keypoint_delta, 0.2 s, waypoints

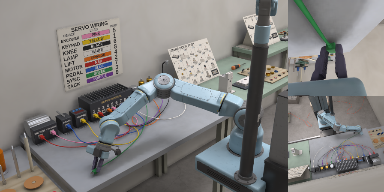R -234 879 1169, -29 86 -41, 82 1 -57, 16. Base. Camera 1705, -1 41 91, 100 3 0

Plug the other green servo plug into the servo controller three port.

R507463514502500502473500516 B500500500
